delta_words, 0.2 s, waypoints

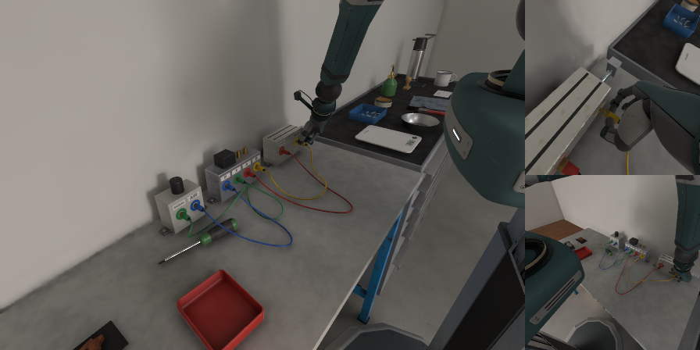R 132 465 909, -51 84 -18, 48 46 75, 2, tips 19 34 106, 23 57 108, 7 45 62. Base. Camera 504, -1 54 84, 100 2 0

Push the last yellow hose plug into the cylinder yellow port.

R left 2 up 1 away 2 tipaway 0 close 2t502515492i500483488m500500500 B500500500
